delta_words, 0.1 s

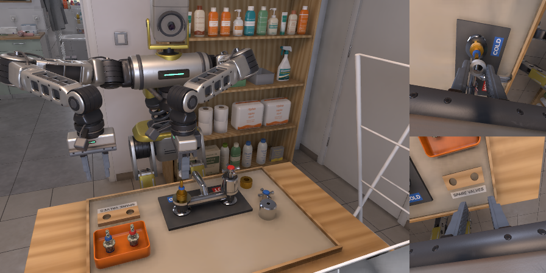R -277 442 656, 1 100 0, -94 1 -34, 36. L -48 443 679, 0 100 1, -27 0 96, 28. Base. Camera 1437, 1 44 90, 100 -2 0

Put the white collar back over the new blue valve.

R right 1 tipaway 0 L left 6 down 2 near 6 tipaway 0 close 28 B500500500
